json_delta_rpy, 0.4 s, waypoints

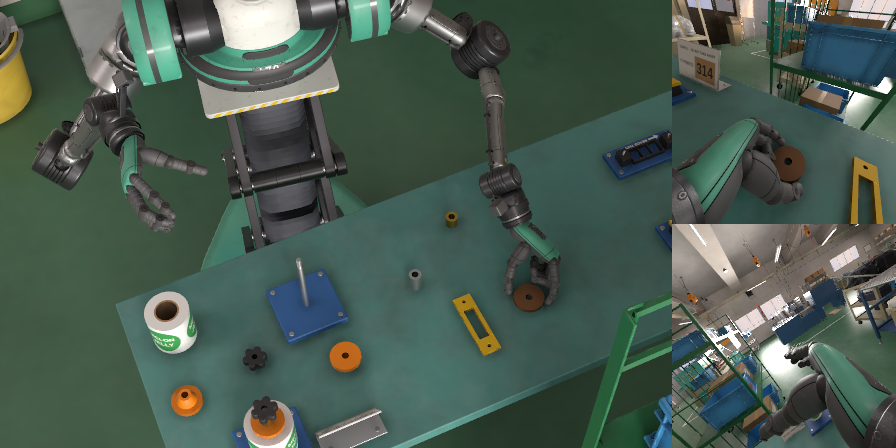R 494 -193 427, 58 77 -27, 82 -54 21, 96, tips 15 -12 123, 21 106 124, 4 106 125, -13 107 122, -28 104 102. L 592 384 13, 55 -37 -75, -55 -83 0, 42, tips 16 -8 124, 16 -86 126, 6 -44 74, -10 -40 66, -22 -39 60. Base. Camera 1569 -99 1813, -56 8 -82, 23 97 -7

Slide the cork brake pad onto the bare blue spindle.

{"right": {"position": {"x": 0.4, "y": 0.2, "z": 0.0}}, "left": {"position": {"x": 0.0, "y": 0.8, "z": -1.6}, "rotation": {"roll": 0.1, "pitch": 0.0, "yaw": 0.1}, "grip": 0.36, "thumb": {"thumb_x": -0.4, "thumb_y": -4.7, "thumb_z": 0.0}, "index": {"index_x": -0.6, "index_y": 4.1, "index_z": 0.0}, "middle": {"middle_x": 0.0, "middle_y": 0.0, "middle_z": 0.1}, "ring": {"ring_x": -0.1, "ring_y": 0.0, "ring_z": -0.3}, "little": {"little_x": 0.2, "little_y": 0.0, "little_z": 0.1}}, "base": {"forward": 0.1, "left": 0.0, "turn_left": 0.0}}
